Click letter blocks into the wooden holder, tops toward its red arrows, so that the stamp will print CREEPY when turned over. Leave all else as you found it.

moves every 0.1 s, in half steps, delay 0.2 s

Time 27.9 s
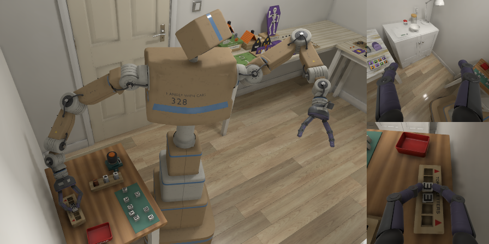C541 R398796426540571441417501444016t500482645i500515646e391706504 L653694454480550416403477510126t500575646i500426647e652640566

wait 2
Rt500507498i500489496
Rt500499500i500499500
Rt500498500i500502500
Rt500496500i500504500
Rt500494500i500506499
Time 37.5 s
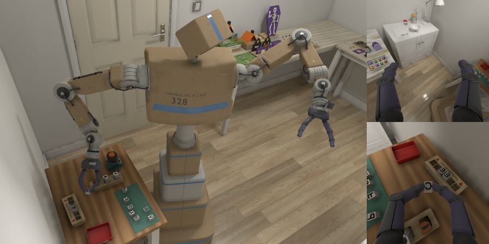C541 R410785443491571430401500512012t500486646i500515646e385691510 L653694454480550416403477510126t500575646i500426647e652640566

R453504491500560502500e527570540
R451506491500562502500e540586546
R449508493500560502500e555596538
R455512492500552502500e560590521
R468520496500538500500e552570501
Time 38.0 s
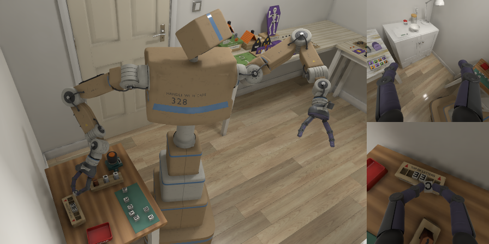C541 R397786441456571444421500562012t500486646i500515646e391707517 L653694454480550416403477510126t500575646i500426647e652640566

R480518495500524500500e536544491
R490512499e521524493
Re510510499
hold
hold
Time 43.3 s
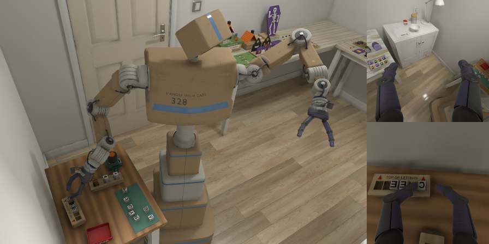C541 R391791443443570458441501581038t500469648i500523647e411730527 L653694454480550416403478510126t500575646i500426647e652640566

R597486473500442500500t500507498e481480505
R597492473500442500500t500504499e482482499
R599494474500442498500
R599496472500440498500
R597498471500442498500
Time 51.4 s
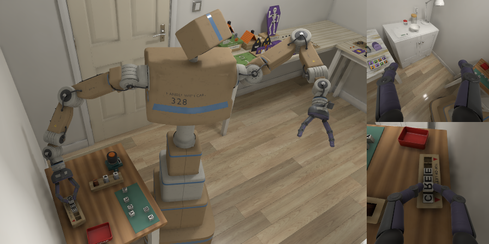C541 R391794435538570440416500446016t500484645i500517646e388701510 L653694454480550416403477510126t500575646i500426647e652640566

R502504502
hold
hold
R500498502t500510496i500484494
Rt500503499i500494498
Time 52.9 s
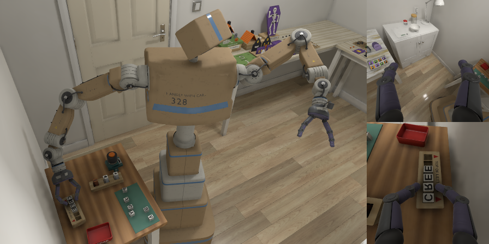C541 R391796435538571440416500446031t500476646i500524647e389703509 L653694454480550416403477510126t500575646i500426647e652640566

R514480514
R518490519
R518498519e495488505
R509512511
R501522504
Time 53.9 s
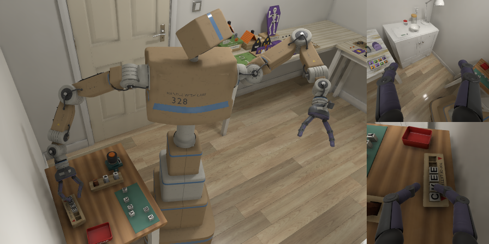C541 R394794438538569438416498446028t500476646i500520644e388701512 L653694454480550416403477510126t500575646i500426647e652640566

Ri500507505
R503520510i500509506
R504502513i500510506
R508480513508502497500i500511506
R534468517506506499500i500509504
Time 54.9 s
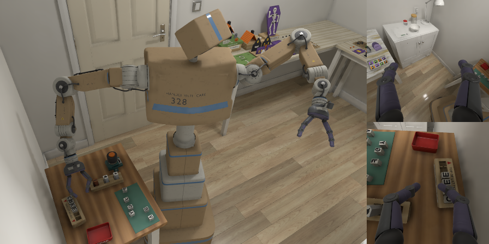C541 R406788443533572440413499451036t500476646i500529649e384688514 L653694454480550416403478510126t500575646i500426647e652640566

R596498534504514501500e511538540
R596504536504514501500e518558557
R592508533504512501500
R589514531504512501500
R577518527504510501500
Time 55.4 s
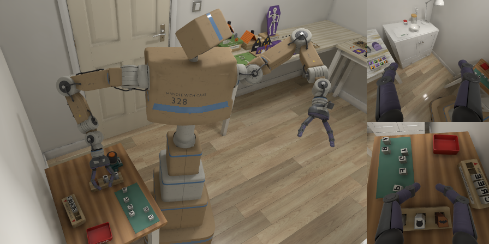C541 R431788452524575438407500463032t500476646i500524647e386694522 L653694454480550416403477510126t500575646i500426647e652640566

R561522523502508500500
R542526516
R523528509502502500500
R508520503
R500510502
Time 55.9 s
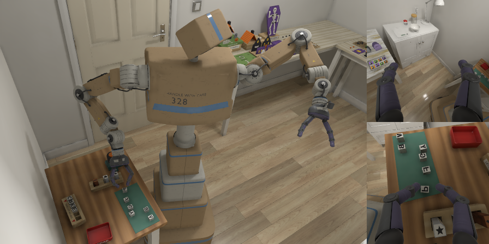C541 R449793458518576438404499471032t500476646i500524647e397713534 L653694454480550416403477510126t500575646i500426647e652640566

hold
R498500502
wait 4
R498500500
R496500499
hold
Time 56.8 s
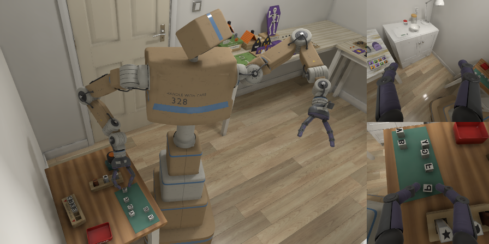C541 R450796458518577439404500471032t500476646i500524647e399715535 L653694454480550416403477510126t500575646i500426647e652640566

hold
hold
R498506500
R498514500498500498500
R500520500
R500520502
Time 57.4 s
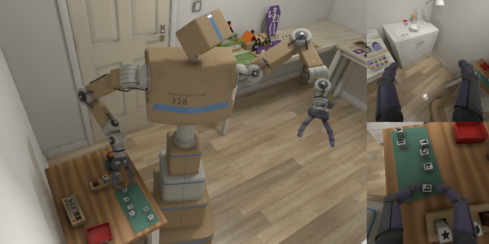C541 R450797458518577439404500471032t500476646i500524647e399715535 L653694454480550416403477510126t500575646i500426647e652640566

R500514500
R498508500
hold
hold
hold
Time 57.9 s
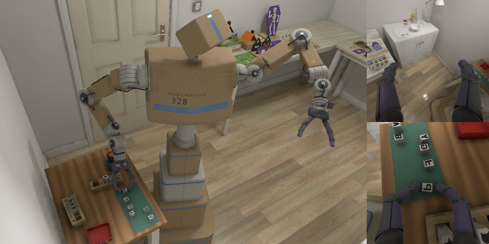C541 R450801458519576438404500471032t500476646i500524647e401718535 L653694454480550416403477510126t500575646i500426647e652640566

Rt500504500i500495500
hold
Rt500504500i500495500
Rt500504500i500495500
Rt500504500i500495500
Rt500504500i500495500
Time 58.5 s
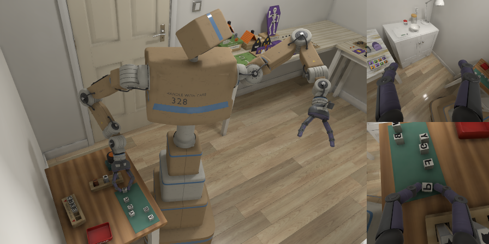C541 R450801458519576438404500471024t500480646i500520647e401718535 L653694454480550416403477510126t500575646i500426647e652640566

Rt500502499i500496498
Rt500507497i500488495
Rt500512495i500481492
Rt500514494i500480491
R500490500
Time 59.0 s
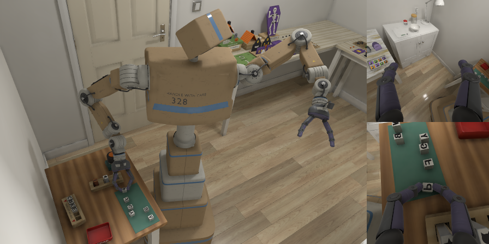C541 R450801458519576438404500471017t500482646i500516646e401718535 L653694454480550416403477510126t500575646i500426647e652640566

R500472500
R487456494500498500500
R469444479500496500500
R449444462500492500500e436424436
R431454448500486500500e437410418
R416466436500484500500e449408416
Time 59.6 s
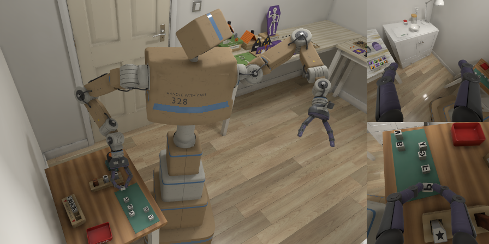C541 R447793456520576438405500470016t500483645i500516646e396711533 L653694454480550416403477510126t500575646i500426647e652640566

R412478433500484500500
R412484433500484500500
R414490435500484500500
R412496435500484500500
R412500437500484502500
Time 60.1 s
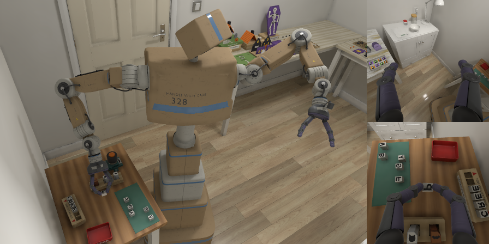C541 R427786440528576442410500457016t500483645i500516646e385691513 L653694454480550416403477510126t500575646i500426647e652640566

R419506442500486502500
R429510448500488502500
R449518462500490500500
R465522475500494500500
R484520488
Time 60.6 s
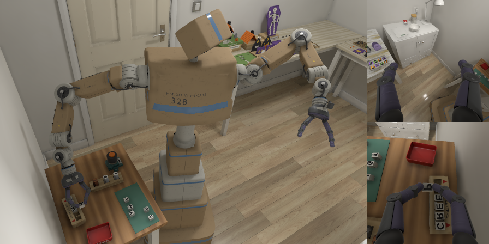C541 R406787424535576446416500445016t500483645i500516646e387697506 L653694454480550416403477510126t500575646i500426647e652640566

R494510497
R498504500
R500500502
R500498502500498500500
hold
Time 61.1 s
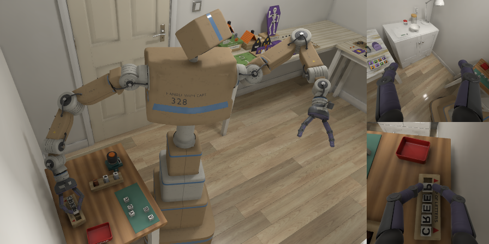C541 R401791420537576447418500443016t500483645i500516646e391703500 L653694454480550416403477510126t500575646i500426647e652640566

R500496500500500500500
hold
hold
hold
hold
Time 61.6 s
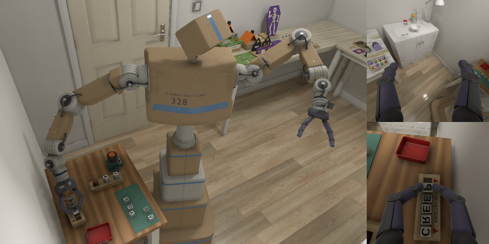C541 R401791420537576447418500443016t500483645i500516646e391703500 L653694454480550416403477510126t500575646i500426647e652640566

R501496504
hold
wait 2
R500504502500502500500
R500510502500504500500
R500512502
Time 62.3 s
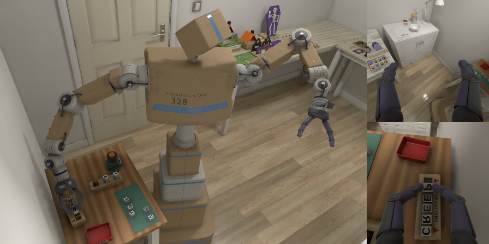C541 R401791420537576447418500443016t500483645i500516646e391703500 L653694454480550416403477510126t500575646i500426647e652640566

R502512502
R502510502
R500508502
R500506502
R500504502
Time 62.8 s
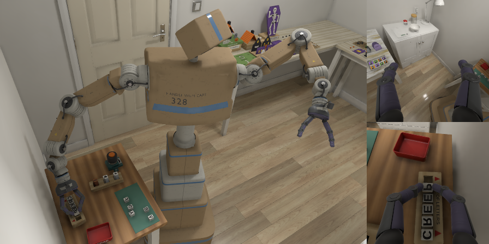C541 R401795421536576447417500444016t500483645i500516646e392706500 L653694454480550416403477510126t500575646i500426647e652640566

hold
hold
hold
Rt500507498i500490497
Rt500499500i500499500
Rt500498500i500502500
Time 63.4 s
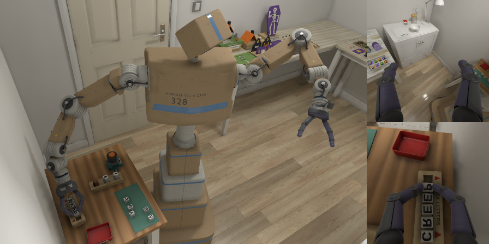C541 R401796420536576447417500444016t500483645i500516646e393707499 L653694454480550416403477510126t500575646i500426647e652640566

Rt500496500i500504500
Rt500495500i500506500
Rt500495500i500506500
Ri500504500
hold
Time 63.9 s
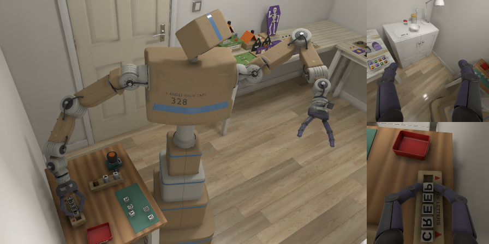C541 R401796421536576447417500444027t500478645i500521647e393707499 L653694454480550416403477510126t500575646i500426647e652640566

R502492502
R502480502t500500501
R505474507
R510476512
R516486516
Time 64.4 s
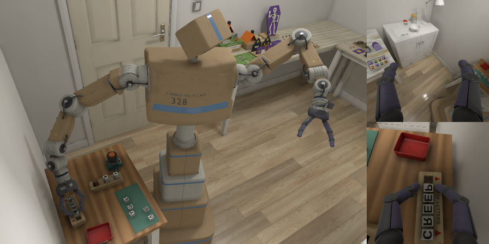C541 R401794421536576447417500444032t500475646i500524647e392706500 L653694454480550416403477510126t500575646i500426647e652640566

R518494519
R514506516
R507516509
R499524504
R497526504
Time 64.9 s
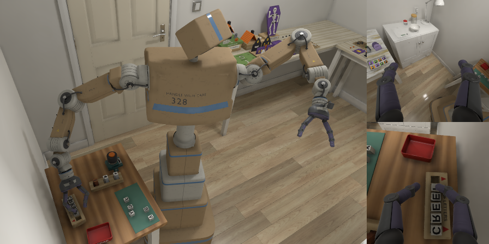C541 R405793424536576446417500444031t500475646i500523646e390704504 L653694454480550416403477510126t500575646i500426647e652640566

R499528506
Ri500505503
Ri500506505
Ri500507506
Ri500508506
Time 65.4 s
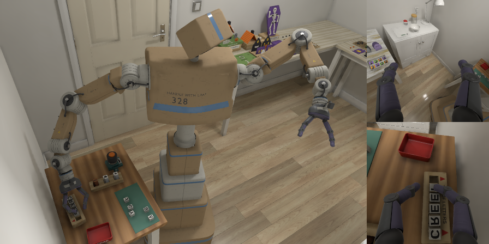C541 R404794423536575444417498444028t500475646i500520643e391706503 L654694454480550416403477510126t500575646i500426647e652640566

R503512510i500510506
R505492511i500511506
R521476507i500511505
R550464503500498498500e484468512
R580464503i500499499e488476510
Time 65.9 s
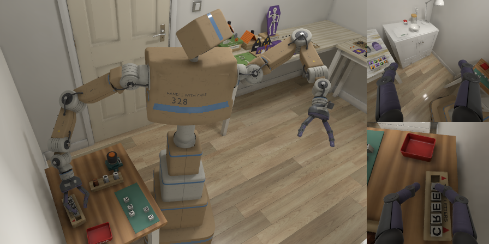C541 R405793424536576446417499444033t500475646i500525648e390704504 L653694454480550416403477510126t500575646i500426647e652640566

R596474505496498497500i500495498e497494510
R600484506497496495500i500495498
R600492506497496495500i500497498
R598498504496496497500i500498499
R600502504496498497500
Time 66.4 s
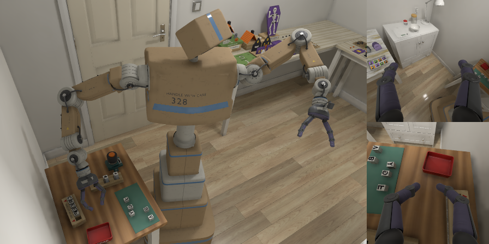C541 R427787425538575446418500442033t500475646i500525648e389701507 L653694454480550416403477510126t500575646i500426647e652640566

R596506505496498497500
R596512505496496497500
R586516504496496497500
R574522504496498497500
R552524503
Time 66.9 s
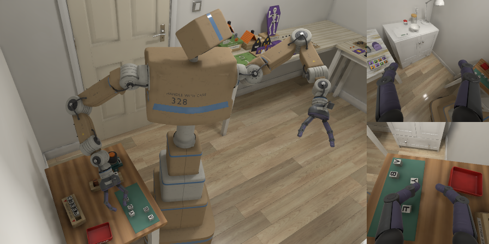C541 R453789426541572444420500440032t500475646i500524647e395713508 L653694454480550416403477510126t500575646i500426647e652640566

R530526504
R514522502
R504514503
R498506502
hold
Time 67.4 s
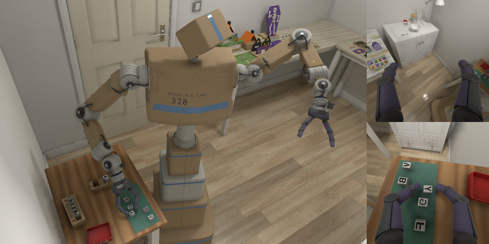C541 R463796426542571444420499440032t500475646i500524647e404724508 L653694454480550416403477510126t500575646i500426647e652640566

hold
hold
R498506502500498498500
R496514501
R496518501
R498518500
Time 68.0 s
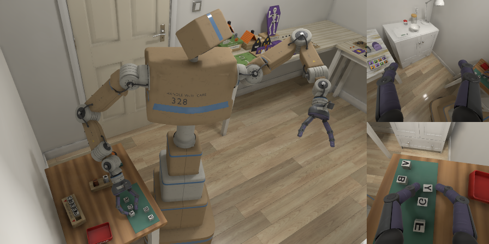C541 R463797426543571444421500439032t500475646i500524647e404724508 L653694454480550416403477510126t500575646i500426647e652640566

R500514500
R500508502
hold
hold
hold
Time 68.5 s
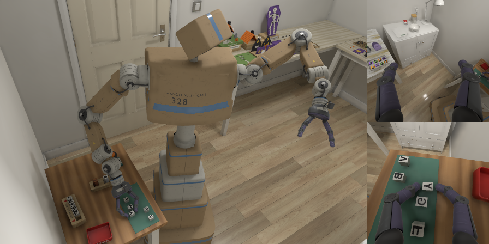C541 R463801426543571444421500439032t500475646i500524647e406726508 L653694454480550416403477510126t500575646i500426647e652640566

Rt500506500i500494500
hold
Rt500506500
Rt500506500i500494500
Rt500506500i500494500
Rt500503499i500495499
Rt500508496i500488495
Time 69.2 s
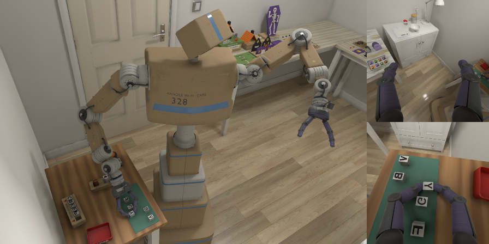C541 R463801426543571444421500439020t500482647i500519647e406726508 L653694454480550416403477510126t500575646i500426647e652640566

Rt500513494i500480491
R498490502t500515493i500479490
R498474502t500515494i500478491
R488456500e472472496
R468442496
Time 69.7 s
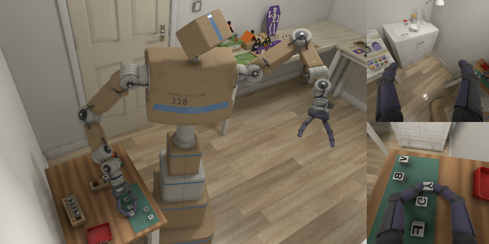C541 R462801426543571444421500439016t500484646i500517647e405725508 L653694454480550416403477510126t500575646i500426647e652640566

R441444492498502498500
R417456488
R401466484500502500500
R395476483500502500500
R393484485500502500500
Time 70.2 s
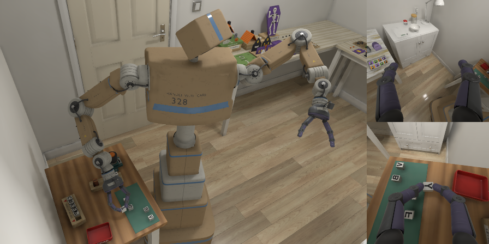C541 R451789424543570443420500440016t500484646i500517647e396714508 L653694454480550416403477510126t500575646i500426647e652640566

R393488485500502500500
R395494483500504500500
R395502483
R405508487
R417512488500502500500
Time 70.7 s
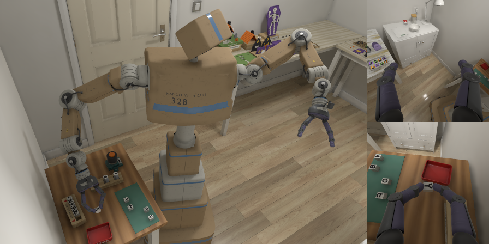C541 R424785419542570443419501442016t500484646i500517647e390704506 L653694454480550416403477510126t500575646i500426647e652640566

R441518492
R462522495500502502500
R480520497500502502500
R494512501
R500504502
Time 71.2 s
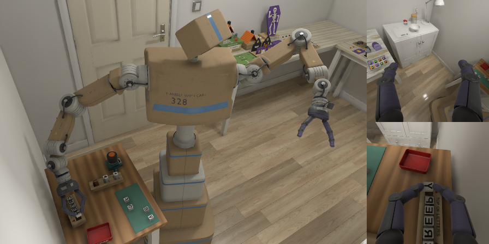C541 R405789416541570442418501443016t500484646i500517647e392706500 L653694454480550416403477510126t500575646i500426647e652640566

hold
hold
hold
R499504504500502500500
R501510504
R501512504500502502500
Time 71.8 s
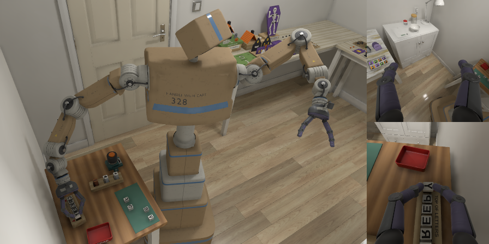C541 R404791416541571442418500443016t500484646i500517647e393707499 L653694454480550416403477510126t500575646i500426647e652640566

R502510502
R500510502
R500508502
R500506502
R500504502
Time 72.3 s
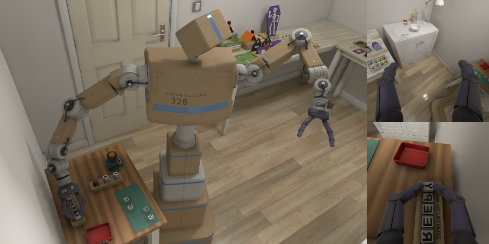C541 R404795416539571441417500444016t500484646i500517647e395710499 L653694454480550416403477510126t500575646i500426647e652640566

hold
hold
hold
R500498502t500507498i500488496
Rt500499500i500499500
Rt500498500i500502500
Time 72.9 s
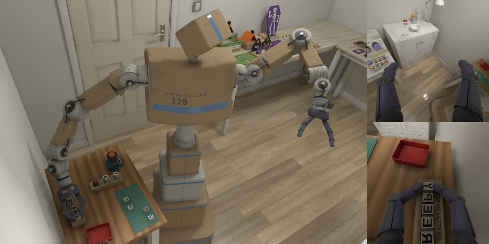C541 R404796416539571441417500444016t500484646i500517647e395710498 L653694454480550416403477510126t500575646i500426647e652640566

Rt500496500i500504500
Rt500493499i500507499
hold
Rt500497500i500504500
Ri500501500
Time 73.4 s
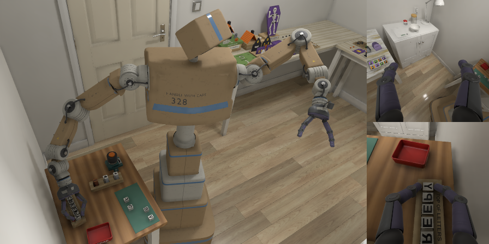C541 R404796416539571441417500444028t500477646i500522647e395711498 L653694454480550416403477510126t500575646i500426647e652640566

R502490502
R502478502
R505474507
R510478512
R516484514
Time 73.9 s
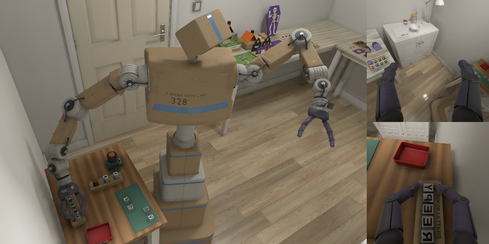C541 R404794416539571441417500444032t500476646i500524647e394709499 L653694454480550416403477510126t500575646i500426647e652640566

R518494517e492490517
R514504514e497496510
R507518509
R499526504
R495526503
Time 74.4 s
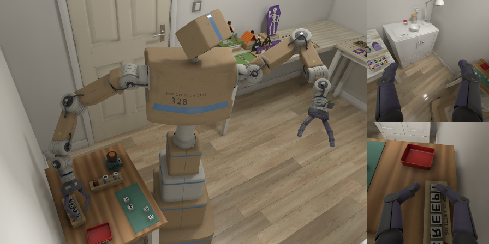C541 R408793419539571441417500444032t500476646i500524647e392707503 L653694454480550416403477510126t500575646i500426647e652640566

R499528508
R501526510i500503503
Ri500505504
Ri500506505
Ri500507505
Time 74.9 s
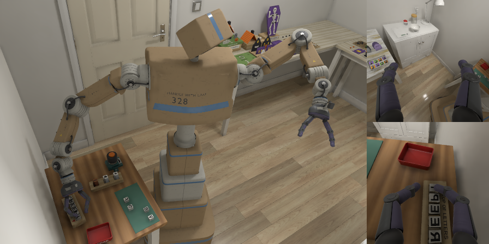C541 R407794418539569439417497444027t500476646i500520643e394709502 L654694454480550416403477510126t500575646i500426647e652640566

R503512510i500508506
R503490510i500509506
R502460514i500509505
R505426521501500496500
R512416530497500495500i500499499e461412533
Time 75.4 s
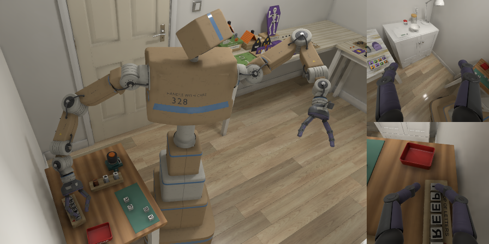C541 R408793420539571441417499444033t500476646i500525649e392708503 L653694454480550416403477510126t500575646i500426647e652640566

R517434537497500495500i500496497e469414518
R521446539495500495500i500496497e478426515
R525454540495498495500i500498498e488454531
R524456544495498495500e496482560
R522454547495500495500e504506587
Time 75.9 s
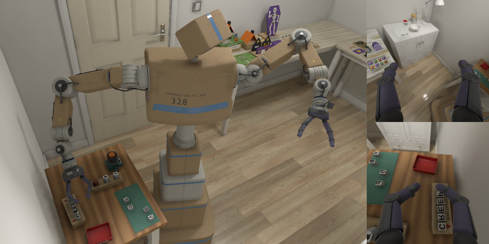C541 R411776428540568439417500445032t500476646i500525647e384689510 L653694454480550416403477510126t500575646i500426647e652640566

R516460545495500495500e509514582
R511470534494500497500e511516562
R508484517
hold
hold
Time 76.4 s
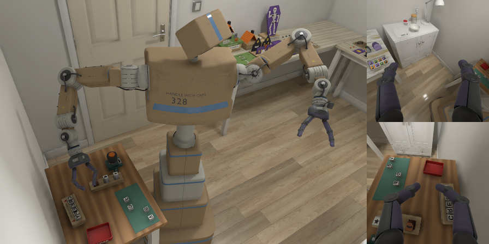C541 R416767438542564436417500445032t500476646i500524647e385689527 L653694454480550416403477510126t500575646i500426647e652640566

hold
R500498502
hold
hold
hold
